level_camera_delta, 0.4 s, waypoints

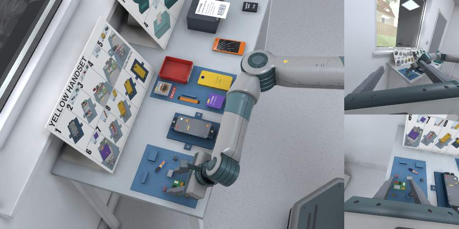R -120 1354 489, -56 81 19, 31 0 95, 59. L -6 1120 86, -52 7 85, 81 -27 51, 128. Base. Camera 1407, -8 88 47, 100 10 0

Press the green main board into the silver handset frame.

R499516498500499501500 L500500500500500500500 B500500500
